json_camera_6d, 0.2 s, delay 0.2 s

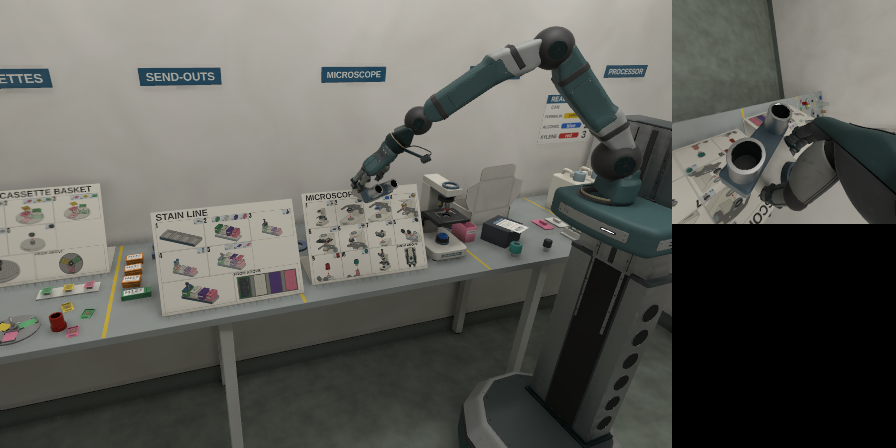R 95 -121 1294, -21 50 84, -82 38 -43, 52, tips 15 15 124, 23 82 125, 6 82 125. Base. Camera 796, 3 -90 -43
{"arm": {"position": [0.095, -0.121, 1.294], "rotation": [0.530, 0.778, -0.337, -0.823, 0.376, -0.426], "gripper": 0.052, "thumb": [0.015, 0.015, 0.124], "index": [0.023, 0.082, 0.125], "middle": [0.006, 0.082, 0.125]}, "base": [0.000, 0.000, 0.000]}

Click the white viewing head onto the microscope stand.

{"arm": {"position": [0.096, -0.123, 1.293], "rotation": [0.531, 0.777, -0.339, -0.822, 0.375, -0.428], "gripper": 0.037, "thumb": [0.018, 0.062, 0.107], "index": [0.022, 0.056, 0.120], "middle": [0.005, 0.057, 0.118]}, "base": [-0.007, 0.000, -0.008]}
